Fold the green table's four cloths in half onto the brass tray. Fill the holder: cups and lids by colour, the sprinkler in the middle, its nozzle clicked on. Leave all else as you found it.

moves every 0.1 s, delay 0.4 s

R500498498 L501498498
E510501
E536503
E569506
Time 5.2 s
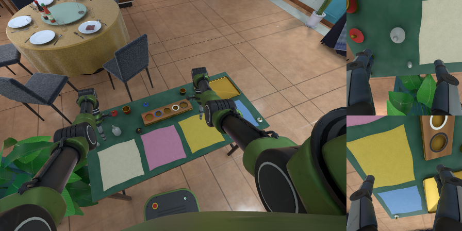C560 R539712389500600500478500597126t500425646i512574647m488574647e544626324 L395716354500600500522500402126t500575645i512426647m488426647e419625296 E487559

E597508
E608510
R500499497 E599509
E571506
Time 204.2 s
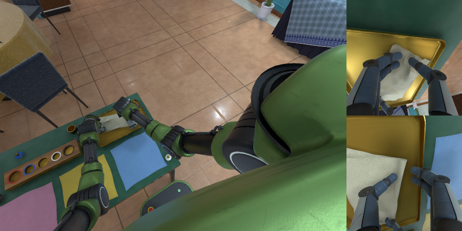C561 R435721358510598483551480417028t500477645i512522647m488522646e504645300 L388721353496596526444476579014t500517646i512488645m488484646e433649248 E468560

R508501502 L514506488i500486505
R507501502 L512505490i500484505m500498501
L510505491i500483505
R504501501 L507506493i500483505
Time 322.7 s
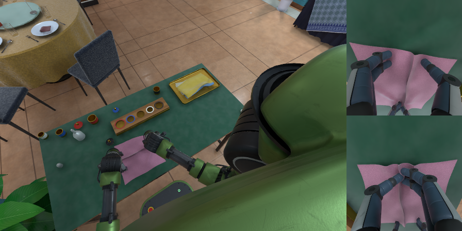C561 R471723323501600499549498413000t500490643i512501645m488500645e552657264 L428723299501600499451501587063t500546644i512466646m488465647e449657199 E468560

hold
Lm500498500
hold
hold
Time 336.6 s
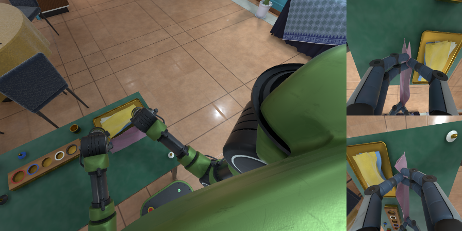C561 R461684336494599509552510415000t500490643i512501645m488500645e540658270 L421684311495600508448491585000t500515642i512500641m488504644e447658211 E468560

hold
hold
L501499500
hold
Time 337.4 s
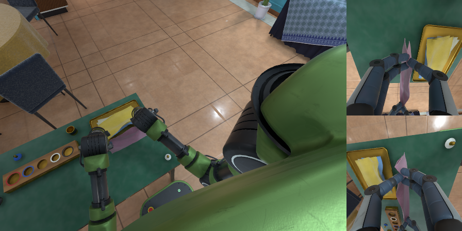C561 R462683337495599509552510415000t500490643i512501645m488500645e542658271 L421684311495600508448491585000t500515642i512500641m488504644e448658212 E468560

R489496514501500501500 L489496514501500501500
R480495525502500501500 L481494525502500501500
R474494532503499502500 L475494532503500502500
R471494537503499502500 L472494537504499502500
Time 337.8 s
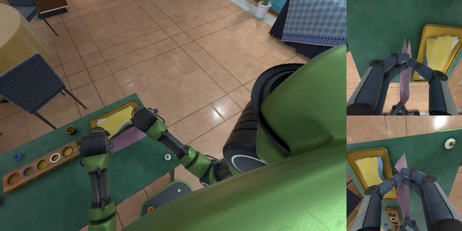C561 R462684337495599509552510415000t500490643i512501645m488500645e541658271 L421684311495600508448491585000t500515642i512500641m488504644e448658212 E468560

R471494539503499502500 L471494538504499502500
R471495539504500502500 L471495538504499502500
R472496539504500502500 L471495538504500503500
R472497539504500502500 L472496539504500503500
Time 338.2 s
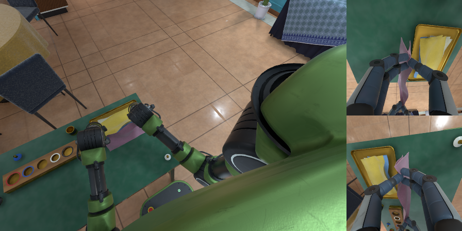C561 R456682344494599511552512416000t500490643i512501645m488500645e535657275 L416683319494599510448489585000t500515642i512500641m488504644e446657219 E468560

R472497540503499502500 L472497539504500503500
R472498540504499503500 L472498540504499502500
R472499541504499503500 L472499540505499503500
R473501540505500504500 L473500540505500503500
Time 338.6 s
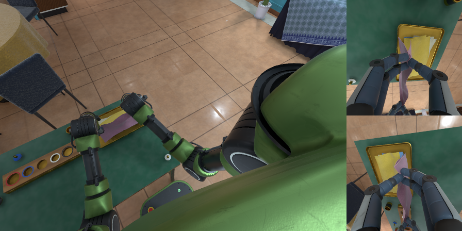C561 R446681357492599514552516416000t500490643i512501645m488500645e525655284 L406681332492599513447484584000t500515642i512500641m488504644e442656230 E468560

R474501540506500504500 L474501540506500504500
R475503540506500504500 L474503540506500504500
R475504540506500504500 L475504540506500504500
R476505538506500504500 L476505538506500504500
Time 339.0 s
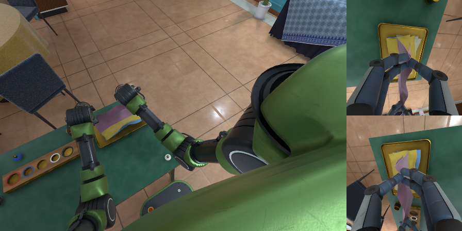C561 R436681371489598517553521418000t500490643i512501645m488500645e515652292 L396681345489598517447479582000t500515642i512500641m488504644e438652242 E468560

R479505535506500504500 L479505535506500503500
R484504527 L484504527505500502500
R490503518503500502500 L490503518503500502500
R495501509 L495501509
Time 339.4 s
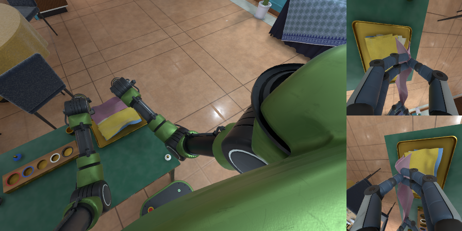C561 R427682385485596523552527419000t500490643i512501645m488500645e508646300 L387682359485596523448473581000t500515642i512500641m488504644e433647252 E468560

hold
hold
L501499499501500500500
hold
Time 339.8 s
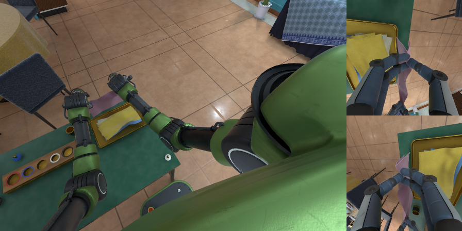C561 R421684395482594528551533420000t500490643i512501645m488500645e503642306 L381684369483594528449467580000t500514642i512500641m488504644e430643259 E468560

hold
L500499499
hold
hold
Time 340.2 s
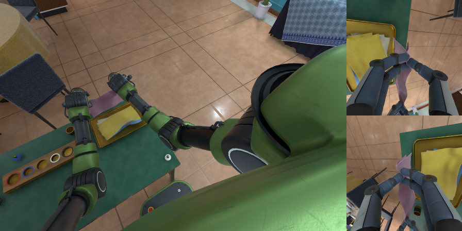C561 R420684396482594529551534421000t500490643i512501645m488500645e502641307 L380684371482594528449466579000t500514642i512500641m488504644e430642260 E468560

hold
R501502499501500500500 L501502499501500501500
R501506499502500501500 L501506499
R502512497502500502500 L502512497502500501500
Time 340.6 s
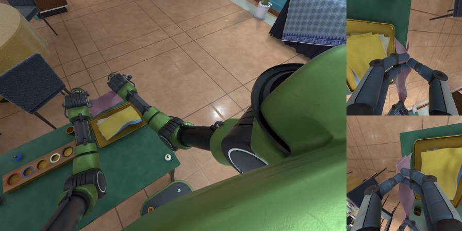C561 R420684396482594529551534421000t500490643i512501645m488500645e502641307 L380684371482594529449466579000t500514642i512500641m488504644e430642259 E468560

R503515496503500502500 L503515496503500502500
R505515493503500502500 L505515492504500502500
R507513490504500502500 L507513489504500502500
R509511486503500502500 L509511486503500502500
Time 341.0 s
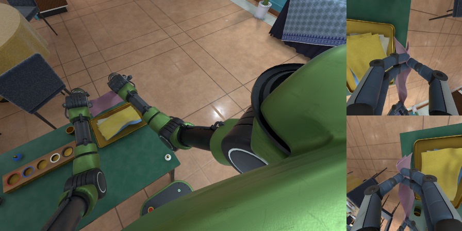C561 R420685396482594529551535421000t500490643i512501645m488500645e503641306 L380685371481594529450465579000t500514642i512500641m488504644e430643259 E468560

R509509485503500502500 L510509486503500502500
R510510485503500502500 L510510485503500502500
R509511486503500502500 L509511486503500502500
R508512487503500502500 L508513487
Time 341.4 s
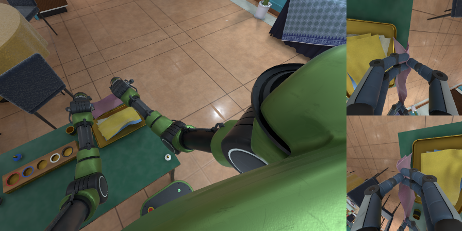C561 R421690394479592532550538422000t500490643i512501645m488500645e505644304 L381690369480592533450461578000t500514642i512500641m488504644e432645255 E468560

R508514488 L507514488502500502500
R507515489502500501500 L506514490503500502500
R506516490502500502500 L506516490
R506516491503500502500 L506516491503500501500
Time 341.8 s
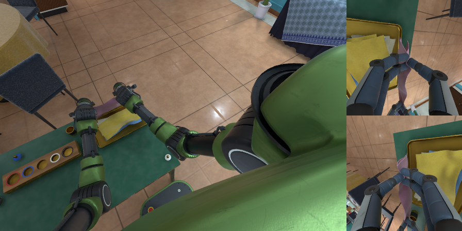C561 R424693390477591536549542424000t500490643i512501645m488500645e510648299 L384693365477591536451458576000t500514642i512500641m488504644e434649249 E468560

R506516491 L506516490502500501500
R506515490 L506516490
R506515490 L507515490
R506514490 L507514490
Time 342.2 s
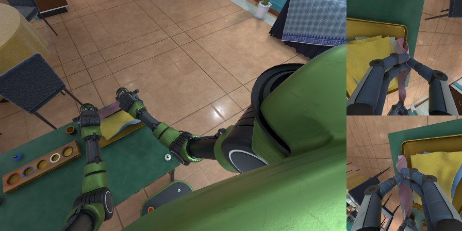C561 R426698387476589538548545425000t500490643i512501645m488500645e513650295 L386698361476589538452455575000t500514642i512500641m488504644e436651245 E468560

R506512491 L506512491
R506509492 L505509492
R504506494 L504506494
R502503496
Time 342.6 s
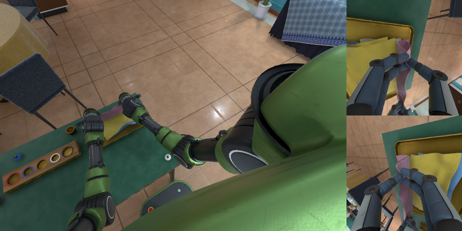C561 R428704384475588540547547425000t500490643i512501645m488500645e516651293 L388704358475588540452453574000t500514642i512500641m488504644e438652241 E468560

L501501498
hold
hold
hold
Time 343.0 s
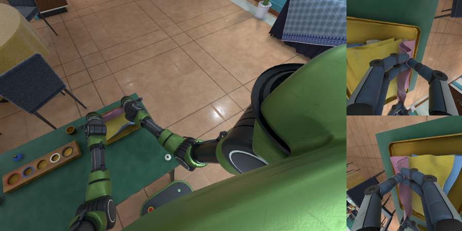C561 R430708381475588540547547425000t500490643i512501645m488500645e517652291 L389708356475588540452453574000t500514642i512500641m488504644e439653239 E468560

hold
hold
hold
R501498499
hold
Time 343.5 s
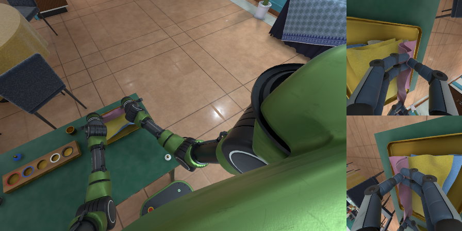C561 R430708381475588540547547425000t500490643i512501645m488500645e517652291 L390708355475588540452453574000t500514642i512500641m488504644e439653239 E468560

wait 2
R501496499 L501495499
R501492498 L502491498
R502486497499500499500 L503485497499500499500
R502482496 L503481496
R503480496498500499500 L503479496498500499500
R503480495498500499500 L503479495498500499500
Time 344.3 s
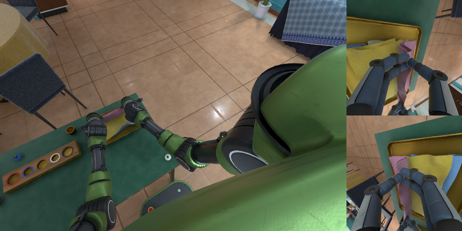C561 R430708381475588540547547425000t500490643i512501645m488500645e518653290 L390708355475588540452453574000t500514642i512500641m488504644e439653239 E468560

R504479495498500499500 L504479495497500499500
R504480494498500498500 L504479494497500499500
R504481494498500498500 L504480494
R503482494498499498500 L504482494498500499500
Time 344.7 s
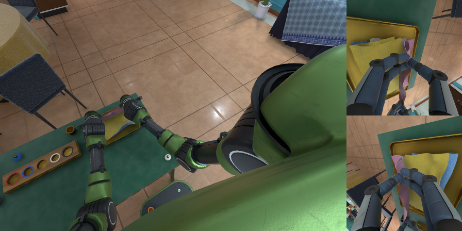C561 R430704380475589539548546425000t500490643i512501645m488500645e518653290 L390704355476589539452454575000t500514642i512500641m488504644e439654238 E468560

R503486495498500499500 L503486495
R502489497 L502490496499500499500
R502494498
hold
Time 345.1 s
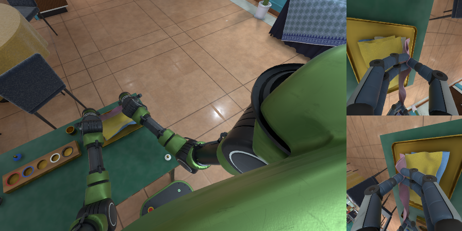C561 R431696378477590536549543424000t500490643i512501645m488500645e519653289 L391696353477590536451457576000t500514642i512500641m488504644e440654237 E468560

hold
hold
hold
R499499502 L499499502
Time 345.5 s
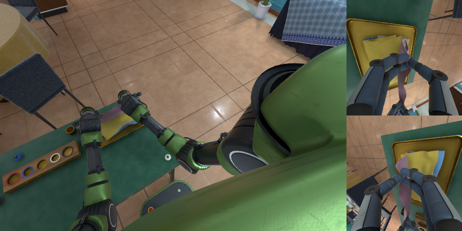C561 R432692377478591535549541423000t500490643i512501645m488500645e519653289 L392692352478591535451459577000t500514642i512500641m488504644e440654236 E468560

R497500505 L497500505
R494502509 L494501509
R492504511501500501500 L492503512
R492505513 L491505514501501501500
R492506513 L492506514
R493508512501499501500 L493509512502500501500
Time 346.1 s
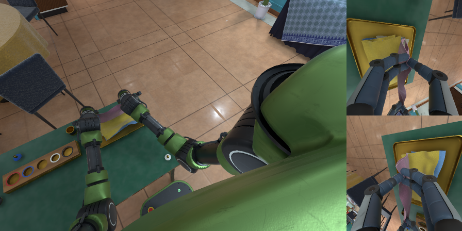C561 R431692378478591535549541423000t500490643i512501645m488500645e519653289 L391692353478591535451459577000t500514642i512500641m488504644e439654237 E468560

R494510510502499501500 L494510510502500501500
R497512505503500502500 L497513504503500501500
R500515500503500502500 L500514499503500502500
R503516495503500502500 L503515495503500502500
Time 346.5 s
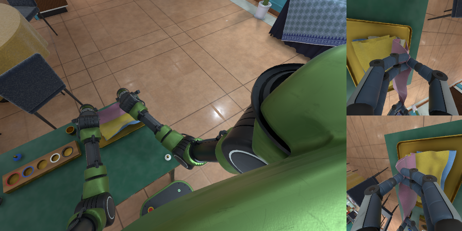C561 R429695383477591535549542423000t500490643i512501645m488500645e516652292 L389694357477591535452458577000t500514642i512500641m488504644e438652241 E468560

R505516492 L505516493
R506515491502500501500 L506516491502500501500
R506514491 L506515491
R506513491 L506513491
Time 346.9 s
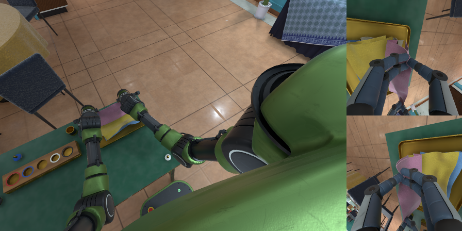C561 R427698385476589538548545425000t500490643i512501645m488500645e515651293 L387698359476590538452456576000t500514642i512500641m488504644e437652243 E468560

R505512491 L506512491
R504509492 L505509492
R503506494 L504505494
L502502496
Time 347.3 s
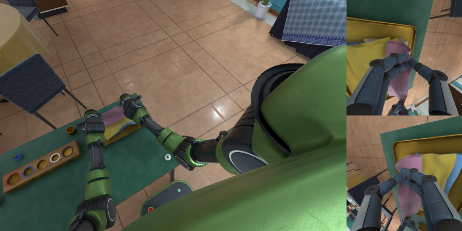C561 R429704382475588540548547426000t500490643i512501645m488500645e517652291 L389704357475588540453453575000t500514642i512500641m488504644e438653240 E468560

R502501498
hold
R501499499
hold
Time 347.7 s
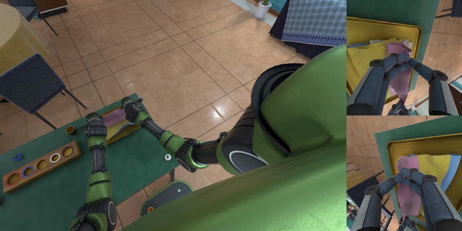C561 R430708380475588540548547426000t500490643i512501645m488500645e518653290 L390707355475588540453453575000t500514642i512500641m488504644e439654238 E468560

hold
R502501497 L502501497
R504502494 L504503494
R506504490 L506505490
R508506488 L508507488
R509507486 L509507486
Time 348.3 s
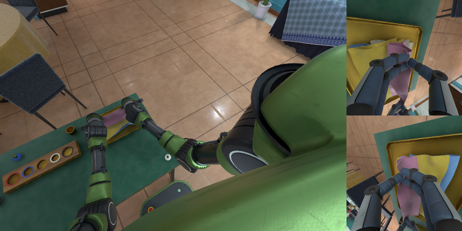C561 R430708380475588540548547426000t500490643i512501645m488500645e519653290 L390708354475588540453453575000t500514642i512500641m488504644e439654237 E468560

R509507486 L509507486
R509506486 L509507486
R508506487 L508506487
R507505490 L507505490
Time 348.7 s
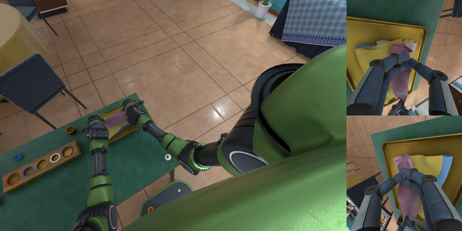C561 R432710377475588540548547426000t500490643i512501645m488500645e520654288 L392710351475588540453453575000t500514642i512500641m488504644e440654235 E468560

R504503493 L505502493
R503501496499500500500 L503501496
L502500497499500500500
hold
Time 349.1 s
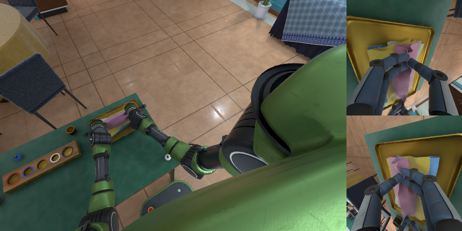C561 R435712373475588540548547426000t500490643i512501645m488500645e524655284 L395712347475588540453453575000t500514642i512500641m488504644e442656231 E468560

hold
hold
R501500497 L501500498
R502501496 L502501497
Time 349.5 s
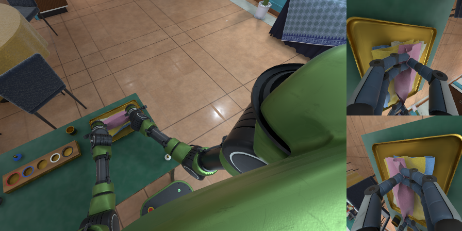C561 R436713371475589539548547425000t500490643i512501645m488500645e525655283 L396713346475588539453453575000t500514642i512500641m488504644e443656229 E468560

R503501494 L503501495501499500500
R504501493501501500500 L504501494
R504502493 L504501493
R504502493 L504502494
R504502495 L503502495
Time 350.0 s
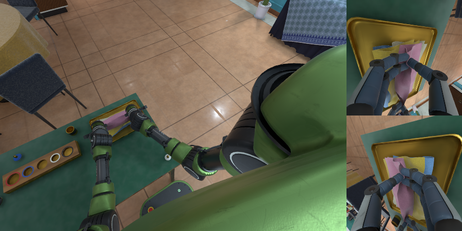C561 R436713371475589539548546425000t500490643i512501645m488500645e525656283 L396713345475589539453454575000t500514642i512500641m488504644e443656229 E468560

R503501496 L502501496
hold
hold
hold
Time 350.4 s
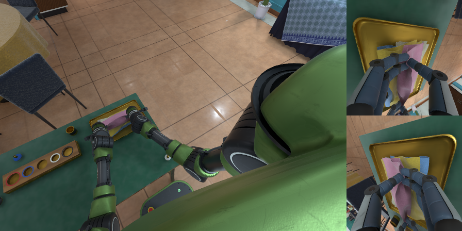C561 R437714369475588540547547425000t500490643i512501645m488500645e527656282 L397714344475588540452453574000t500514642i512500641m488504644e443656227 E468560

Rt500519490m500485492 Lm500514492
Rt500512494i500492495m500494495 Lt500490496i500499500m500505496
Rt500498500i500509500m500510500 Lt500500501i500487504m500487501
Rt500488502i500518501m500521502 Lt500508503i500479505m500477502
Rt500485503i500521502m500522502 Lt500511504i500479504m500478502
Li500487502m500481502
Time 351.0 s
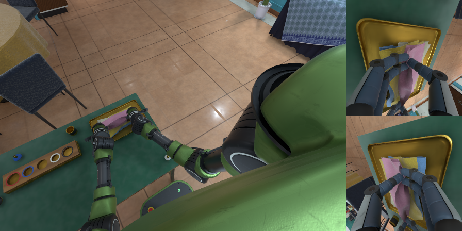C561 R438714368475588540547547425000t500490643i512501645m488500645e527656281 L398714343475588540452453574000t500514642i512500641m488504644e444657226 E468560

Rt500495501i500508501m500507501 Lt500504501m500491501
Ri500502500
hold
Rm500499500
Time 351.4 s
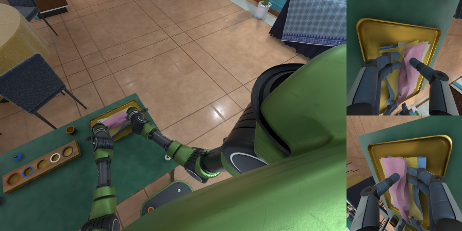C561 R438714368475588540547547425022t500479645i512518646m488519646e527656281 L398714343475588540452453574022t500521645i512481646m488484646e444657226 E468560

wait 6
R501499499497500498500 L501499499497500498500
R501499498494500496500 L502499498493500496500
R501498497489501493500 L503498497489500493500
R501499495485501491500 L504499496485500491500
R502498494483501490500 L505498495483501489500
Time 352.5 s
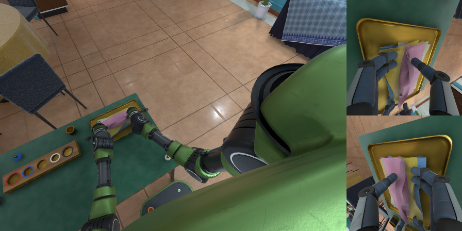C561 R438714368475588540547547425029t500476646i512522647m488522647e527656281 L398714343475588539452453574028t500524646i512478646m488478647e444657226 E468560

R502498492482500489500 L506498495483501489500
R504499491482500489500 L507498493483501489500
R505499490482500489500 L507498491482500489500
R507499490484500490500 L507498489484500490500
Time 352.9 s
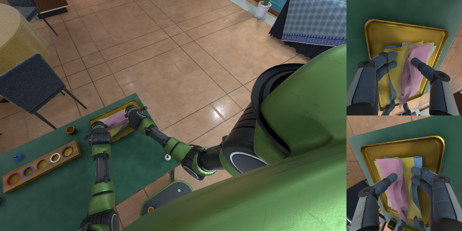C561 R438714367483594528549533420029t500476646i512522647m488522647e525655284 L398714342482594527449467579029t500524646i512478646m488478647e443656229 E468560

R507498489486500492500 L508498488486500491500
R507498489489500493500 L508498487489500493500
R506497490491500495500 L507497488492500494500
R505498492494500497500 L506497490494500496500
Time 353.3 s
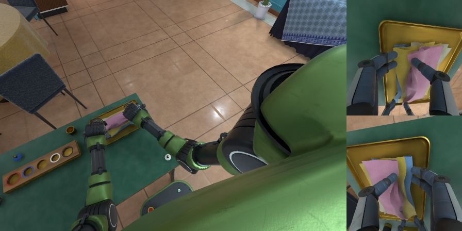C561 R440714364495600508552509415029t500476646i512522647m488522647e519653289 L401714339495600508446491584029t500524646i512478646m488478647e440654236 E468560

R504498494496500498500 L505498493
L503499496498500499500
hold
hold
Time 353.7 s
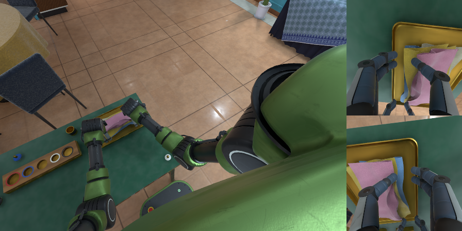C561 R442714360503600495552494415029t500476646i512522647m488522647e516652292 L404714335503600495446505584029t500524646i512478646m488478647e439653240 E468560

hold
R503493496 L503493496
R506486491 L506486491
R512480483503500501500 L509479482502500502500
R518477477506499503500 L511476474505500503500
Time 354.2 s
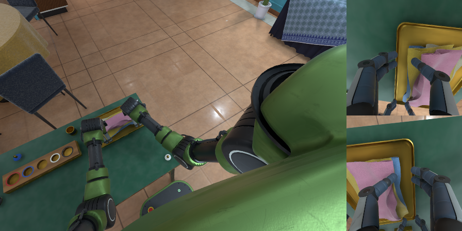C561 R443714359504600493552492415029t500476646i512522647m488522647e516652292 L404713333505600493446508584029t500524646i512478646m488478647e438653240 E468560

R525477474508499505500 L511477467507500505500
R529479474509499505500 L509480463509500506500
R531484477508499505500 L507485463508500505500
R529489480507499504500 L504489466507500505500
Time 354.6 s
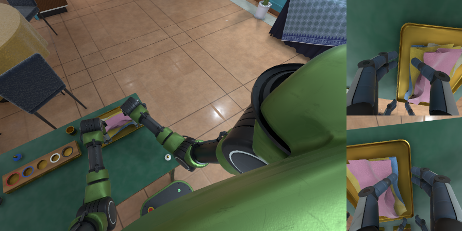C561 R445710357504600494552492415029t500476646i512522647m488522647e518653289 L406710331504600494446508584029t500524646i512478646m488478647e440654237 E468560

R524494485505499503500 L502494474505500503500
R517497489504500502500 L501497481504500503500
R510499494
hold
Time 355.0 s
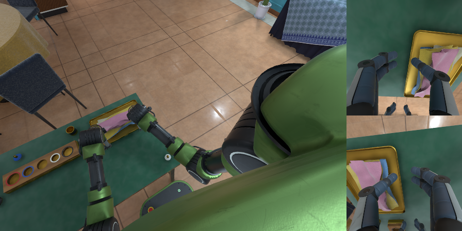C561 R453703349498600503553504415029t500476646i512522647m488522647e531657279 L409703320498600503446496584029t500524646i512478646m488478647e445657222 E468560

hold
hold
hold
hold
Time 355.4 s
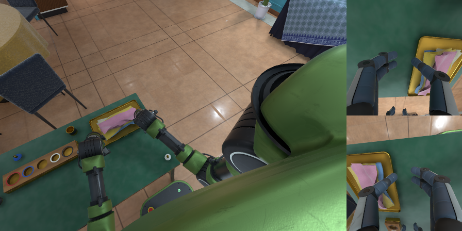C561 R459702345495600509553510416029t500476646i512522647m488522647e539658273 L409702313494600508446490584029t500524646i512478646m488478647e447658212 E468560

R505500494t500495500i500506500m500506500 L503499506499500499500t500508500i500492500m500491500
R510500488499501500500 L506499514498500498500t500516500i500484500m500484500
R517501481t500495500 L509499525496500497500t500514500
R523501476498502499500 L511500532495500497500
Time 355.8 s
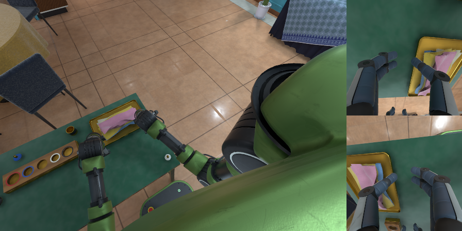C561 R460702345495599509553510416029t500476646i512522647m488522647e539658272 L409702313494599508446490584029t500524646i512478646m488478647e448658212 E468560

R526502473498502499500t500499500 L512499537494500496500
R527502471498503499500 L511499538494500496500
R527502470498503499500 L510499539494500496500
R526502469498503499500 L508499539494500496500
